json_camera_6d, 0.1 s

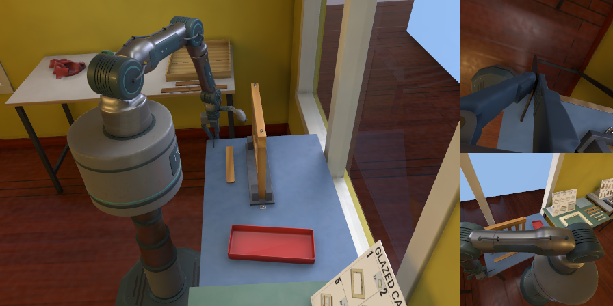R -72 -75 1869, 6 77 64, 100 -6 -2, 4. Camera 1119, -6 -77 -64
{"arm": {"position": [-0.072, -0.075, 1.869], "rotation": [-0.021, -0.640, 0.768, 0.998, -0.061, -0.023], "gripper": 0.004}}

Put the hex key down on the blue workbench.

{"arm": {"position": [-0.072, -0.073, 1.871], "rotation": [-0.021, -0.643, 0.766, 0.998, -0.062, -0.025], "gripper": 0.000}}
